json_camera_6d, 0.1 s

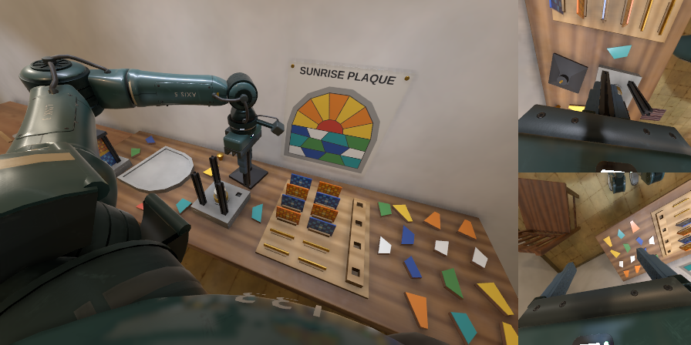R 452 99 80, 0 74 68, -78 -43 46, 110. L -38 -17 558, 0 74 67, -44 61 -66, 16. Base. Head 39 42. Camera 519, 0 -74 -68
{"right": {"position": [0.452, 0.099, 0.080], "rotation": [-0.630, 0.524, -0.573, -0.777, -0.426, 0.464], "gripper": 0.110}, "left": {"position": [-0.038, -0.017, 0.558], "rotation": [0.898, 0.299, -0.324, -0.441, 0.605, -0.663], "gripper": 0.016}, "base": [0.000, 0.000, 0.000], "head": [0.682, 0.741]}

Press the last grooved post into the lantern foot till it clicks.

{"right": {"position": [0.452, 0.099, 0.079], "rotation": [-0.630, 0.524, -0.573, -0.777, -0.425, 0.464], "gripper": 0.110}, "left": {"position": [-0.066, -0.005, 0.573], "rotation": [0.894, 0.304, -0.328, -0.447, 0.603, -0.661], "gripper": 0.000}, "base": [0.000, 0.000, 0.000], "head": [0.681, 0.741]}
